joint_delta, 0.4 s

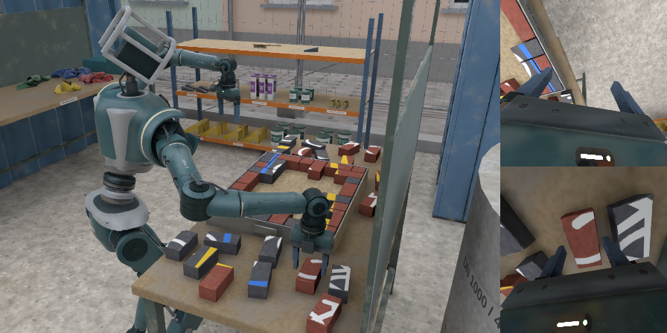R joints 116 111 -120 85 -98 85 -55, 238 -658 53, 0 1 -100, 53 -85 -1, 69. L joints 120 28 -110 91 -64 85 -122, 472 112 254, 0 0 -100, 0 100 0, 110. Torso joints 368. Base. Camera -469 -1368 811, 53 74 -41, 81 -58 0

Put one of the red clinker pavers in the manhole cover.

R499502501502499501501472 B500500500
